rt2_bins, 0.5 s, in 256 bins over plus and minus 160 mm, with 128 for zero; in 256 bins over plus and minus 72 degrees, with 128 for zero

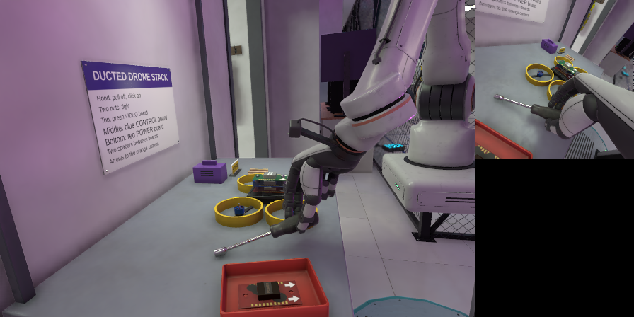R 430 322 933, 24 6 -97, 36 -93 3, 29, tips 21 40 177, 33 89 178, 9 92 179, -14 60 83, -31 58 75. Base. Camera 383 887 1215, 28 -93 -25, -96 -27 -8

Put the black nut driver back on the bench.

0 123 126 98 128 128 128 229 128 127 128 128 128 128 128 129 128 128 127 130 128 128 129 128 128 128
